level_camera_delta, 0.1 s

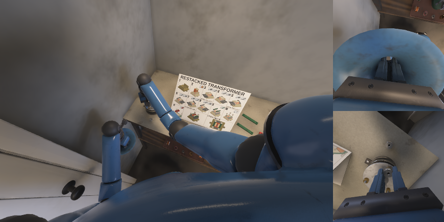R -118 693 492, 0 100 0, -94 0 -33, 24. L -249 745 240, 0 100 0, 92 0 -40, 13. Base. Head -17 57. Camera 798, 0 84 54, 100 0 0

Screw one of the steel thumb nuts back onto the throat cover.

R500501499499560500476 L500500500500500500505 B500500500
